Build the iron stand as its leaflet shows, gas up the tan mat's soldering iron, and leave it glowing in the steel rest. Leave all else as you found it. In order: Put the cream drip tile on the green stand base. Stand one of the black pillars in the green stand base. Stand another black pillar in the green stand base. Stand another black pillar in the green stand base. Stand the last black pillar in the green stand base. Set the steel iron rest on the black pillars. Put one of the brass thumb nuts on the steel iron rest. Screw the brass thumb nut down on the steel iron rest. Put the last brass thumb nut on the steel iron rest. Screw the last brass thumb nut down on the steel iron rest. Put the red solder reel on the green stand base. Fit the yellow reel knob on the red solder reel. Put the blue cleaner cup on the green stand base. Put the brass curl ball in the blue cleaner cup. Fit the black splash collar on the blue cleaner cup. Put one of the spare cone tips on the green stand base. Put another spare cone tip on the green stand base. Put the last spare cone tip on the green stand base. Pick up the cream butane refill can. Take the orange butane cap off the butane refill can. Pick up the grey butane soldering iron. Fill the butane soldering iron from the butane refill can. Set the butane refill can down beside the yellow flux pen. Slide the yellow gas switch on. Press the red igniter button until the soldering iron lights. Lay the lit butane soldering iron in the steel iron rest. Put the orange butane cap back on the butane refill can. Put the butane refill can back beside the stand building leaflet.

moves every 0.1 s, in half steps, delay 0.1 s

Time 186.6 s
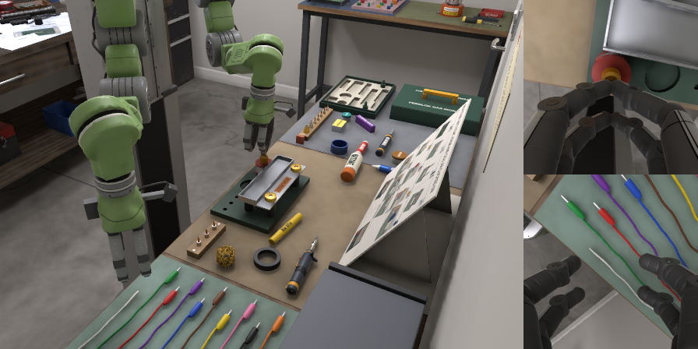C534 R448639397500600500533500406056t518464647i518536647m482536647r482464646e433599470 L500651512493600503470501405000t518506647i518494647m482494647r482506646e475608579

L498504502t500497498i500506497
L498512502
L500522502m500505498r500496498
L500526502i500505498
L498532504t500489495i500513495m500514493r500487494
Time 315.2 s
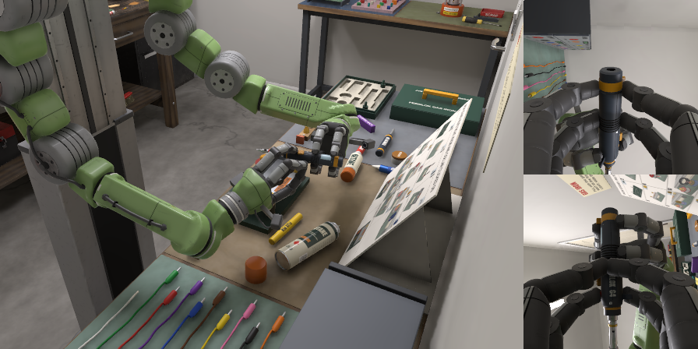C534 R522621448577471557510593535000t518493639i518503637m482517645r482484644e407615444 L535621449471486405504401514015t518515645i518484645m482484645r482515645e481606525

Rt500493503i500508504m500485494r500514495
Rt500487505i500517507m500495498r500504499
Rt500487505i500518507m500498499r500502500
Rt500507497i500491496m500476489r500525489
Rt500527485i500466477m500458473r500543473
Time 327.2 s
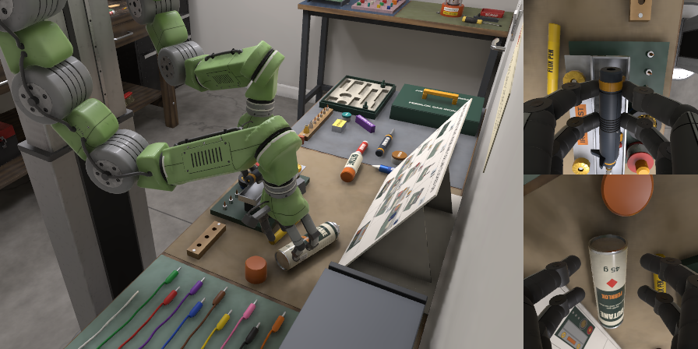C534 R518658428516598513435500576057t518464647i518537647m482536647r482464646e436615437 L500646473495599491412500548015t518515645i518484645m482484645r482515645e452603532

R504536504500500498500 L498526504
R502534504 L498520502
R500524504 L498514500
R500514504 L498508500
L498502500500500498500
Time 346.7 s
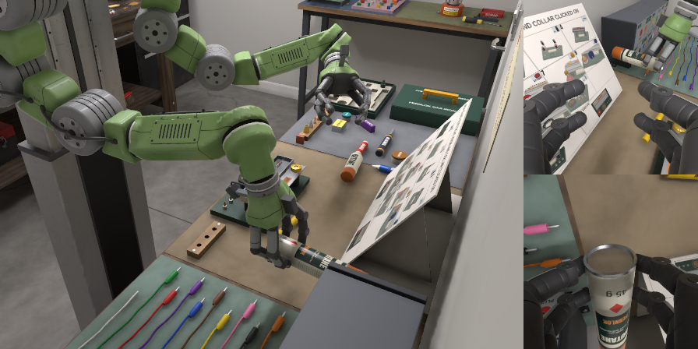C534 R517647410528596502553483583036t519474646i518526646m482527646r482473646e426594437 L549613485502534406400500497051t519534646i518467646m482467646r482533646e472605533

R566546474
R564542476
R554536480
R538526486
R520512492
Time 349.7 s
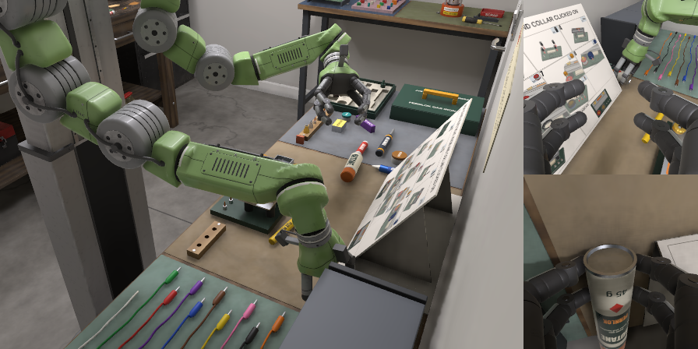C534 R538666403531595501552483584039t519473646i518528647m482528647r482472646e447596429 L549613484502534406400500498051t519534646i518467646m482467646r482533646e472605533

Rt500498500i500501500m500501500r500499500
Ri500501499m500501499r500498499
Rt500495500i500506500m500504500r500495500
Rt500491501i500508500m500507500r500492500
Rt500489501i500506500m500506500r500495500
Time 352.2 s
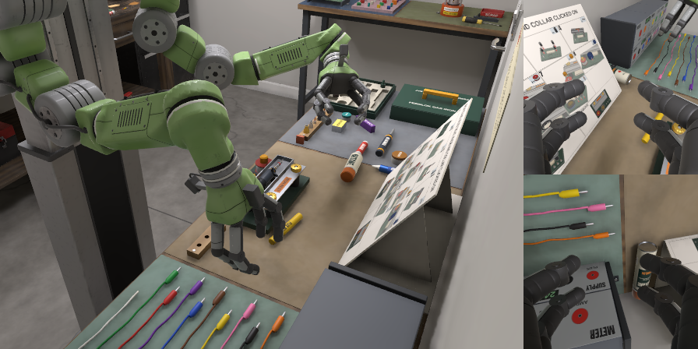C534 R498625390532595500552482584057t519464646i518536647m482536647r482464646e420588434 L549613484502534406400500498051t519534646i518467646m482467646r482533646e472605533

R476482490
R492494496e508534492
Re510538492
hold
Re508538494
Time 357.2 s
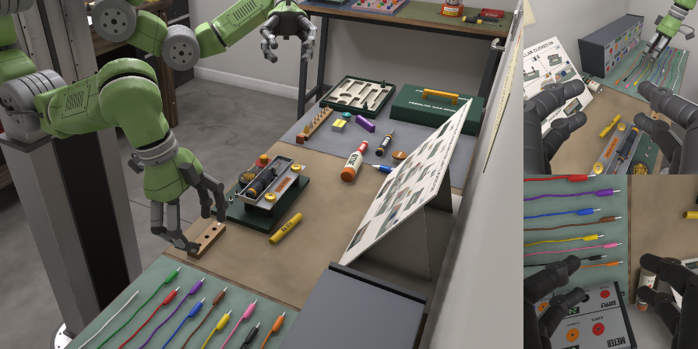C534 R478623398531595501552483584057t519464646i518536647m482536647r482464646e401588443 L518583501502534406400500498051t519534646i518467646m482467646r482533646e449595543

hold
hold
hold
hold
hold
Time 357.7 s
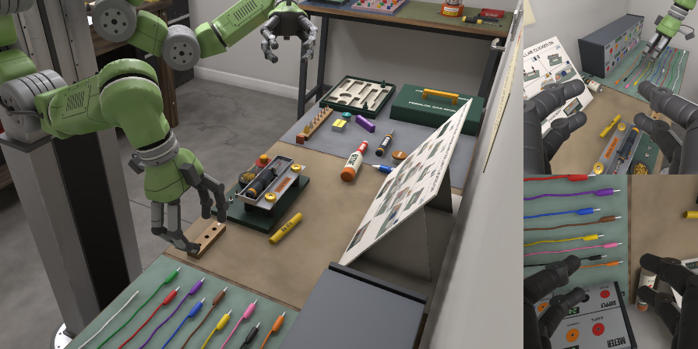C534 R478623398531595501552483584057t519464646i518536647m482536647r482464646e401588443 L518583501502534406400500498051t519534646i518467646m482467646r482533646e449595543

hold
hold
hold
hold
hold
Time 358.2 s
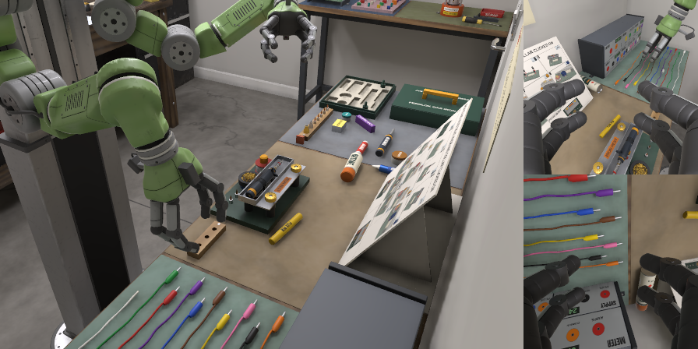C534 R478623398531595501552483584057t519464646i518536647m482536647r482464646e401588443 L518583501502534406400500498051t519534646i518467646m482467646r482533646e449595543

hold
hold
hold
hold
hold
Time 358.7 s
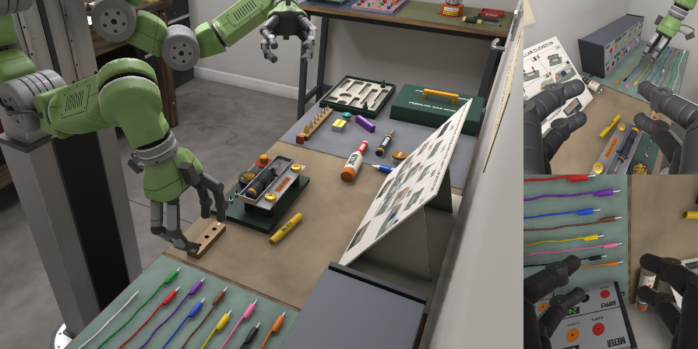C534 R478623398531595501552483584057t519464646i518536647m482536647r482464646e401588443 L518583501502534406400500498051t519534646i518467646m482467646r482533646e449595543

hold
hold
hold
hold
hold
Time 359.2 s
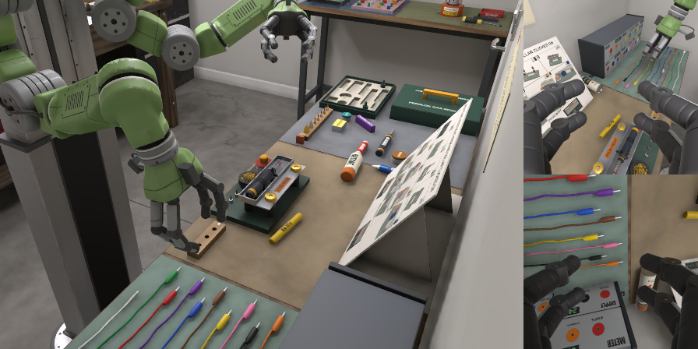C534 R478623398531595501552483584057t519464646i518536647m482536647r482464646e401588443 L518583501502534406400500498051t519534646i518467646m482467646r482533646e449595543

hold
hold
hold
hold
hold
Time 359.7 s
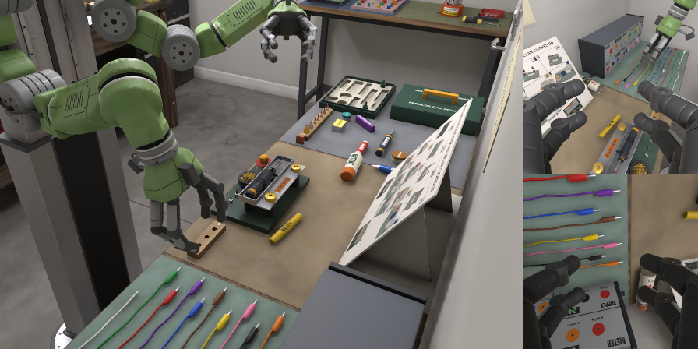C534 R478623398531595501552483584057t519464646i518536647m482536647r482464646e401588443 L518583501502534406400500498051t519534646i518467646m482467646r482533646e449595543

hold
hold
hold
hold
hold
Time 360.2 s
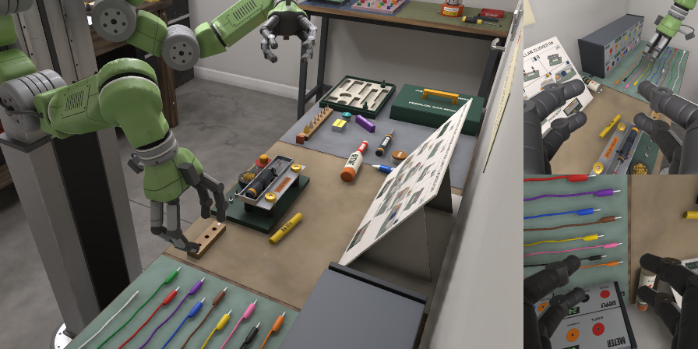C534 R478623398531595501552483584057t519464646i518536647m482536647r482464646e401588443 L518583501502534406400500498051t519534646i518467646m482467646r482533646e449595543

hold
hold
hold
hold
hold
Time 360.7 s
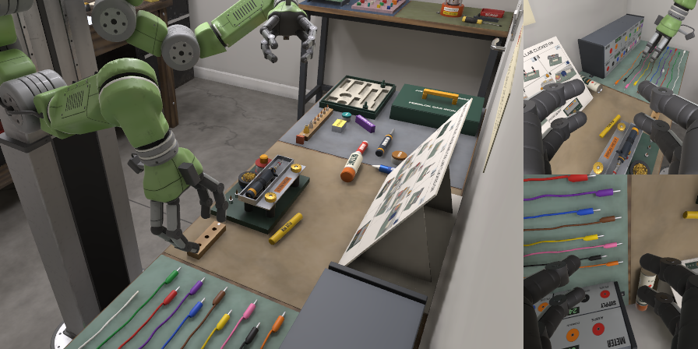C534 R478623398531595501552483584057t519464646i518536647m482536647r482464646e401588443 L518583501502534406400500498051t519534646i518467646m482467646r482533646e449595543

hold
hold
hold
hold
hold
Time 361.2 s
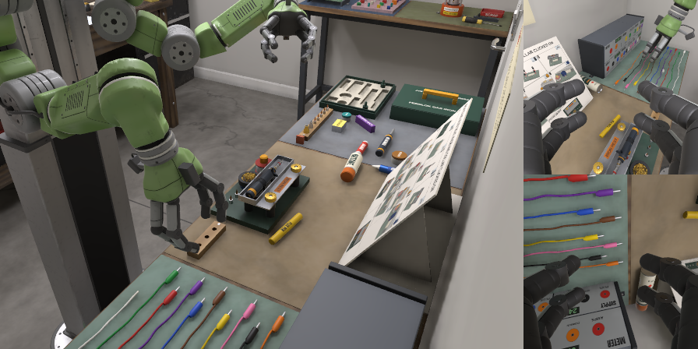C534 R478623398531595501552483584057t519464646i518536647m482536647r482464646e401588443 L518583501502534406400500498051t519534646i518467646m482467646r482533646e449595543

hold
hold
hold
hold
hold
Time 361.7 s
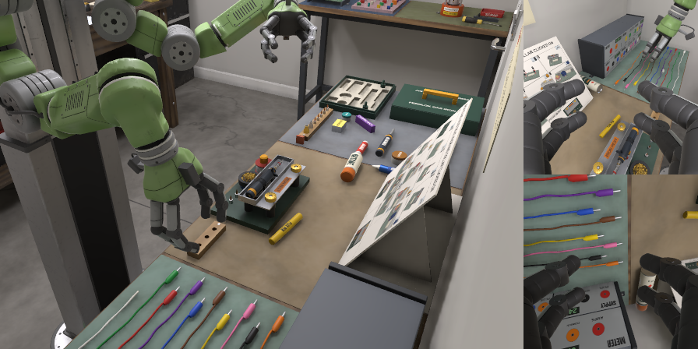C534 R478623398531595501552483584057t519464646i518536647m482536647r482464646e401588443 L518583501502534406400500498051t519534646i518467646m482467646r482533646e449595543

hold
hold
hold
hold
hold
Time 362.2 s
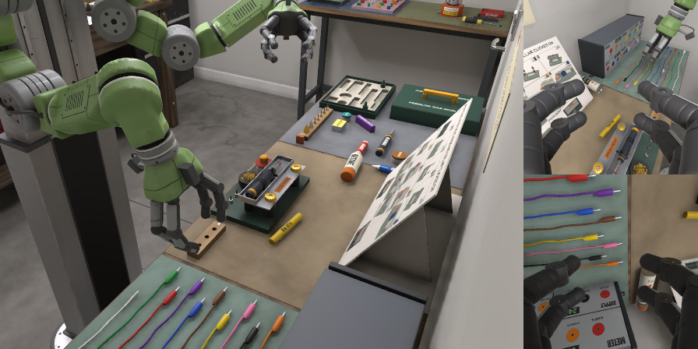C534 R478623398531595501552483584057t519464646i518536647m482536647r482464646e401588443 L518583501502534406400500498051t519534646i518467646m482467646r482533646e449595543

hold
hold
hold
hold
hold
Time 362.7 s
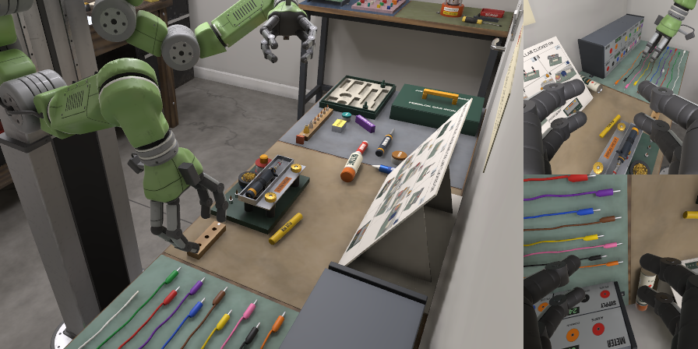C534 R478623398531595501552483584057t519464646i518536647m482536647r482464646e401588443 L518583501502534406400500498051t519534646i518467646m482467646r482533646e449595543

hold
hold
hold
hold
hold
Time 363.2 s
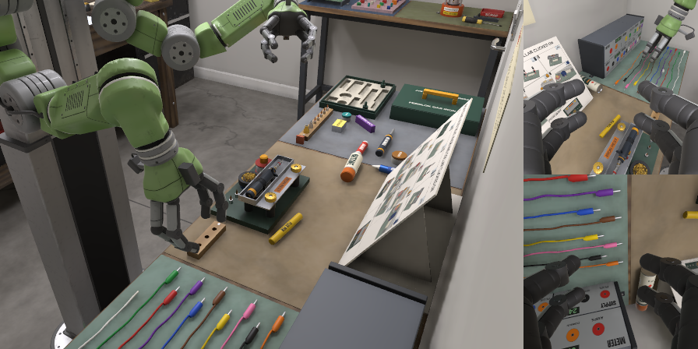C534 R478623398531595501552483584057t519464646i518536647m482536647r482464646e401588443 L518583501502534406400500498051t519534646i518467646m482467646r482533646e449595543

hold
hold
hold
hold
hold
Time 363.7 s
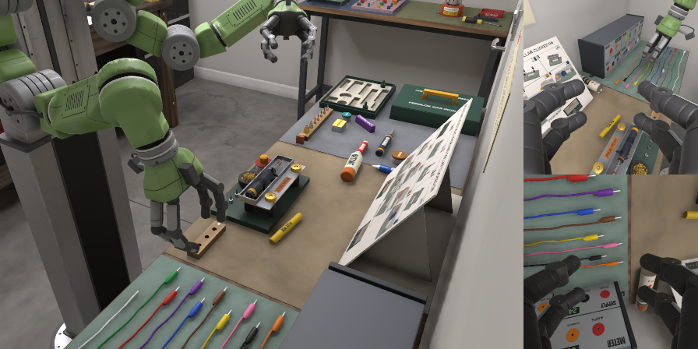C534 R478623398531595501552483584057t519464646i518536647m482536647r482464646e401588443 L518583501502534406400500498051t519534646i518467646m482467646r482533646e449595543

hold
hold
hold
hold
hold
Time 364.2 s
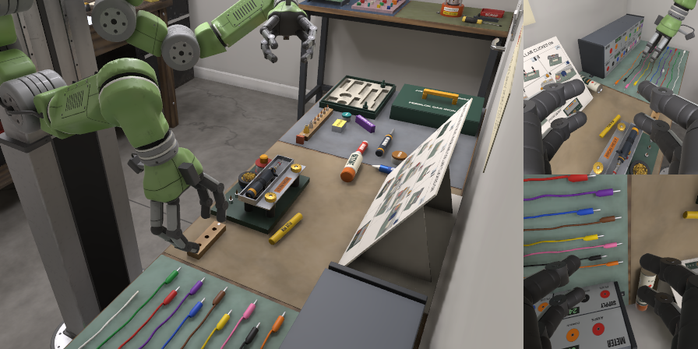C534 R478623398531595501552483584057t519464646i518536647m482536647r482464646e401588443 L518583501502534406400500498051t519534646i518467646m482467646r482533646e449595543

hold
hold
hold
hold
hold
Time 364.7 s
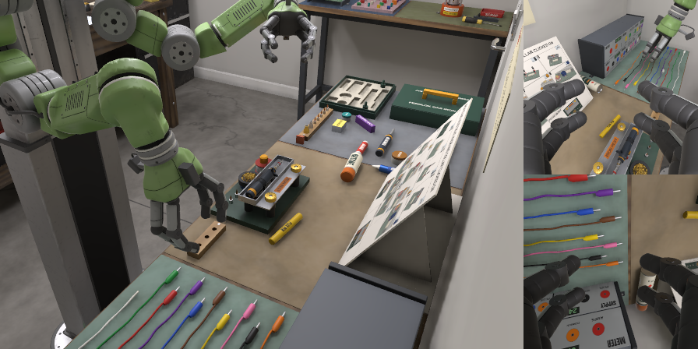C534 R478623398531595501552483584057t519464646i518536647m482536647r482464646e401588443 L518583501502534406400500498051t519534646i518467646m482467646r482533646e449595543

R498500516500498500500
R496502538498496502500e492518514 Le500498500
R496506568498492504500
R494510594498490504500
R494508610496488504500
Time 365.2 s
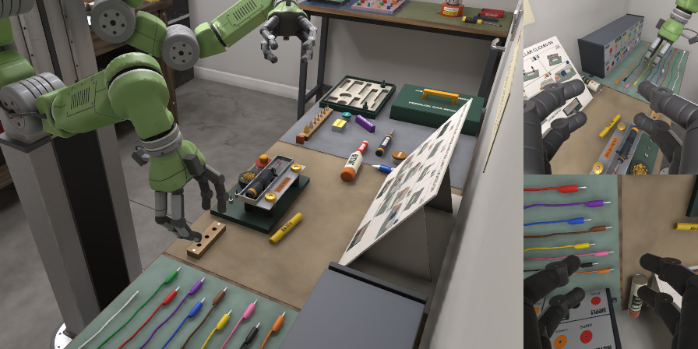C534 R478624411529596501548485586057t519464646i518536647m482536647r482464646e397590448 L518583501502534406400500498051t519534646i518467646m482467646r482533646e449595543

R494510616496486506500
R494512620498486506500
R494514618498486506500
R496512618498486506500
R496512620498486506500
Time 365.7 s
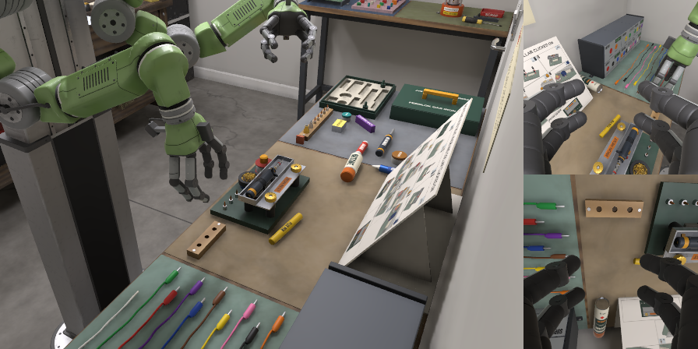C534 R477627439524597500539491592057t519464646i518536647m482536647r482464646e390591453 L518583501502534406400500498051t519534646i518467646m482467646r482533646e449595543

R494512620498486504500
R494512618498486504500
R494512620498486506500
R494512620498486506500
R496512620498486506500
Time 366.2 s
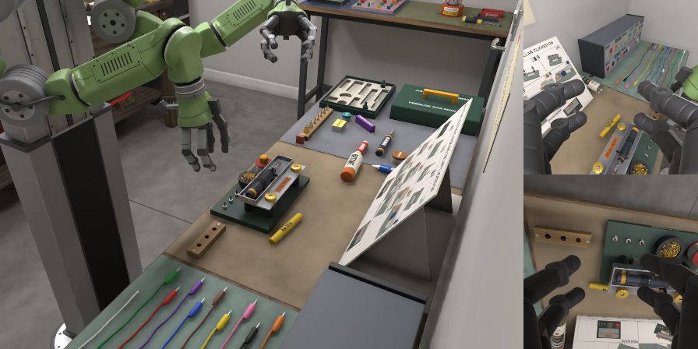C534 R475630470520598499528496596057t519464646i518536647m482536647r482464646e390590454 L518583501502534406400500498051t519534646i518467646m482467646r482533646e449595543

R496512618498486506500
R496510614498486506500
R496508606498488504500
R496506582500490504500
R496504554
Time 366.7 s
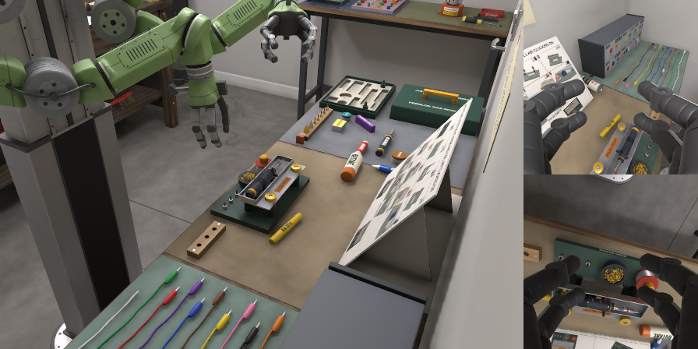C534 R475633499515599497517501599057t519464646i518536647m482536647r482464646e400588460 L518583501502534406400500498051t519534646i518467646m482467646r482533646e449595543

R496502526502496500500
hold
hold
hold
hold
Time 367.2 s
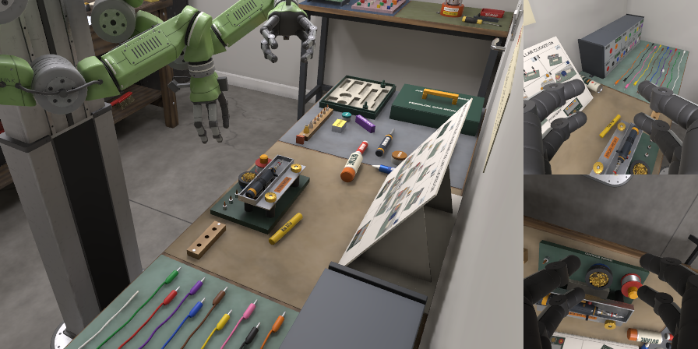C534 R474634504515599498514500599057t519464646i518536647m482536647r482464646e402588463 L518583501502534406400500498051t519534646i518467646m482467646r482533646e449595543

hold
hold
hold
R496498500
hold
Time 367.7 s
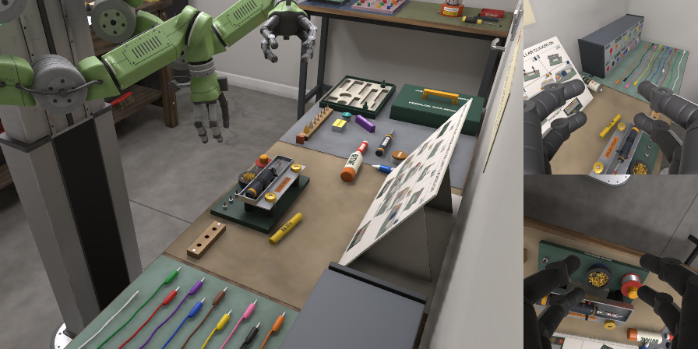C534 R474634504515599498514500599057t519464646i518536647m482536647r482464646e402588463 L518583501502534406400500498051t519534646i518467646m482467646r482533646e449595543

hold
hold
R498508502500502498500 Le494490500
R500518506500504496500
R500532510498506492500
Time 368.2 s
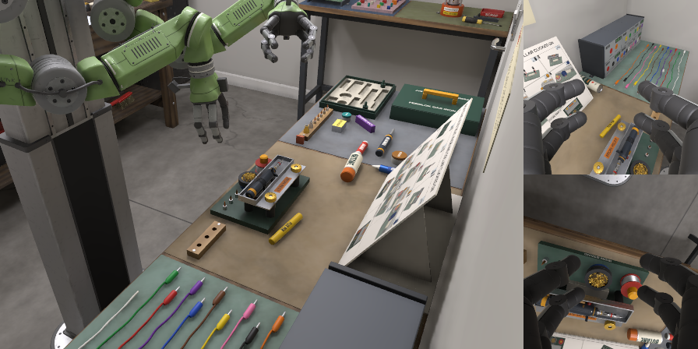C534 R475636504516599498516500599057t519464646i518536647m482536647r482464646e402588463 L518583501502534406400500498051t519534646i518467646m482467646r482533646e449594543

R500548514496510490500
R502556518496512486500
R502560520498512484500
R502558520498510484500
R502552518498510486500
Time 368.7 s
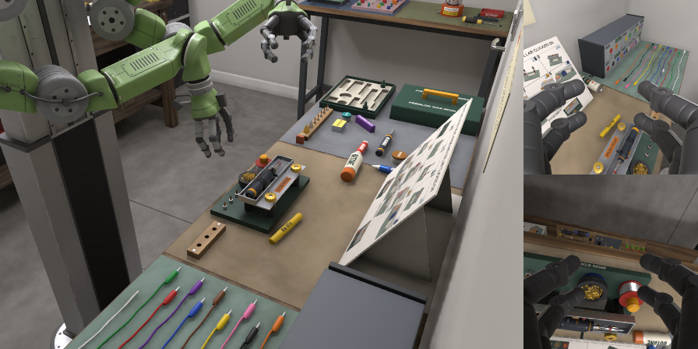C534 R476648509525597493525501597057t519464646i518536647m482536647r482464646e401593464 L518583501502534406400500498051t519534646i518467646m482467646r482533646e449594543

R500538514498508490500
R498526508500504494500
R498512502500502496500
hold
hold
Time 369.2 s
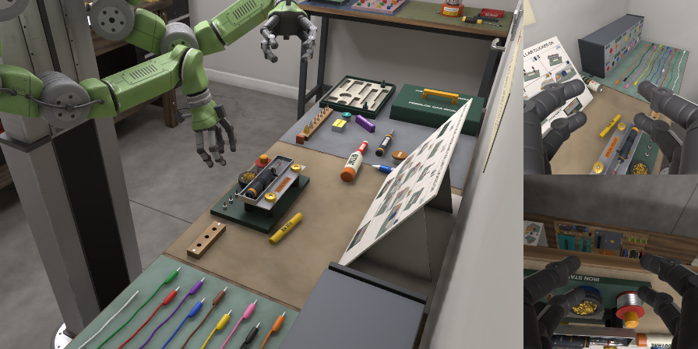C534 R477656511531595490529500596057t519464646i518536647m482536647r482464646e400597465 L518583501502534406400500498051t519534646i518467646m482467646r482533646e449594543

hold
hold
R494484498
R488466494
R480438490e488494490 Le500498500
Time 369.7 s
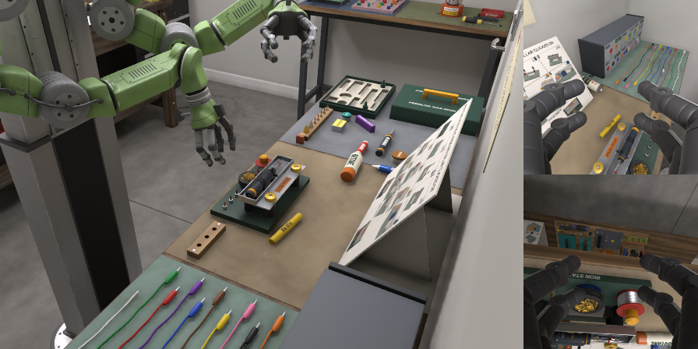C534 R476653511531594490529500596057t519464646i518536647m482536647r482464646e400596464 L518583501502534406400500498051t519534646i518467646m482467646r482533646e449594543

R474418486
R472406484e486482488
R472408484e492484492
R478430488e496492498 Le500498500
R484452492
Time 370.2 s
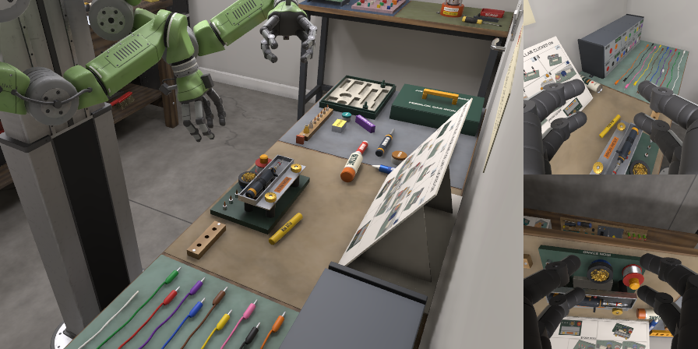C534 R470633508532594491529499596057t519464646i518536647m482536647r482464646e397593462 L518583501502534406400500498051t519534646i518467646m482467646r482533646e449594543

R492474496
hold
hold
hold
hold
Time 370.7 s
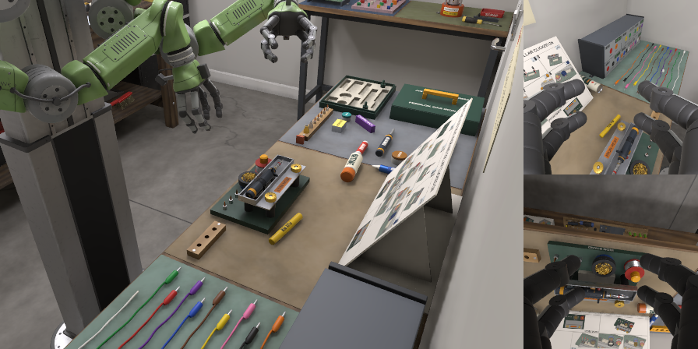C534 R469629507531595490529500596057t519464646i518536647m482536647r482464646e396592462 L518583501502534406400500498051t519534646i518467646m482467646r482533646e448593543

hold
hold
hold
hold
hold
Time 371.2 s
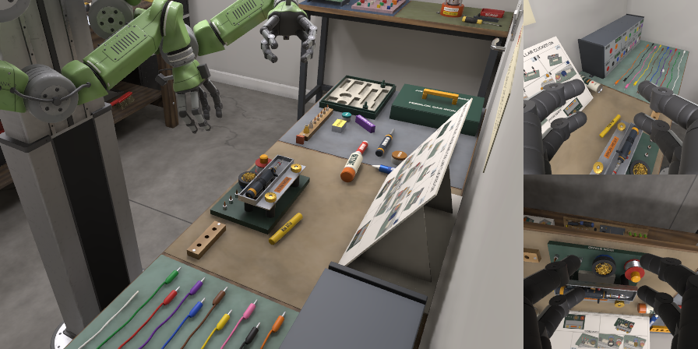C534 R469629507531595490529500596057t519464646i518536647m482536647r482464646e396592462 L518583501502534406400500498051t519534646i518467646m482467646r482533646e448593543

hold
hold
hold
hold
hold
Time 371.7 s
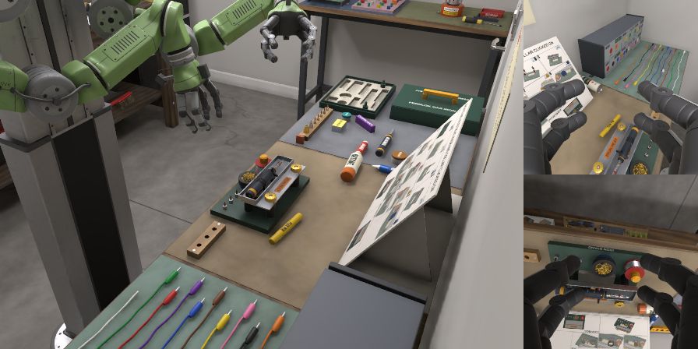C534 R469629507531595490529500596057t519464646i518536647m482536647r482464646e396592462 L518583501502534406400500498051t519534646i518467646m482467646r482533646e448593543

hold
hold
hold
hold
hold
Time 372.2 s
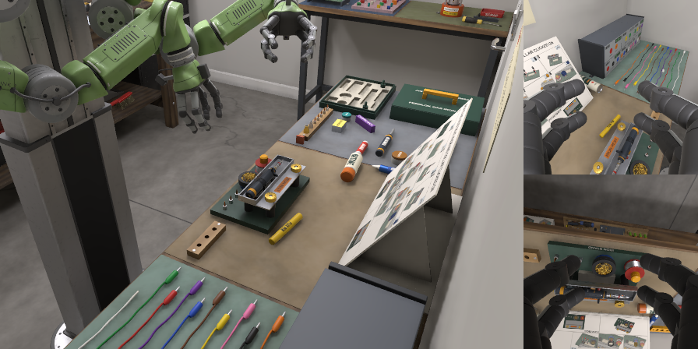C534 R469629507531595490529500596057t519464646i518536647m482536647r482464646e396592462 L518583501502534406400500498051t519534646i518467646m482467646r482533646e448593543

done
